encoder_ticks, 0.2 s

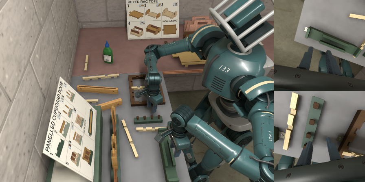R joints 59 31 -72 115 67 -102 56, 375 -89 924, 0 -1 -100, 35 -94 1, 35. L joints 89 62 -78 118 -86 100 -124, 394 261 1060, 0 0 -100, 0 -100 0, 32. Torso joints 439. Base. Camera 670 714 1871, -18 -70 -69, -97 25 1
2723,2399,1234,3351,2805,887,2687,35,3062,2756,1156,3389,1075,3184,636,32,439,0,0,2048

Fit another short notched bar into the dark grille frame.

2763,2282,1201,3231,2800,901,2941,35,3060,2756,1156,3389,1074,3182,635,32,440,0,0,2048
